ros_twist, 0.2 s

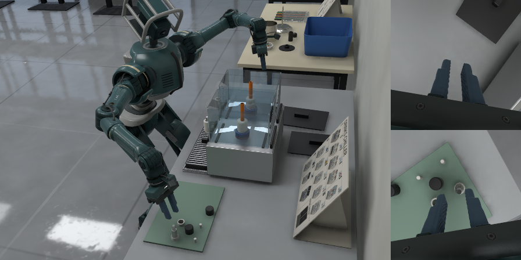R 515 -634 131, 30 -3 -95, -9 -100 1, 29. L 432 328 243, 13 4 -99, 49 -87 3, 18. Base. Camera 1195 -1468 1158, -46 70 -55, 85 51 -7

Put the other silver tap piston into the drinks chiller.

right_twist: {linear: {x: 0.009, y: -0.005, z: -0.075}, angular: {x: 0.00, y: 0.00, z: 0.00}}
right_gripper: {position: 0.029}
left_twist: {linear: {x: 0.000, y: 0.000, z: 0.000}, angular: {x: 0.00, y: 0.00, z: 0.00}}
left_gripper: {position: 0.018}
cmd_vel: {linear: {x: 0.000, y: 0.000}, angular: {z: 0.00}}
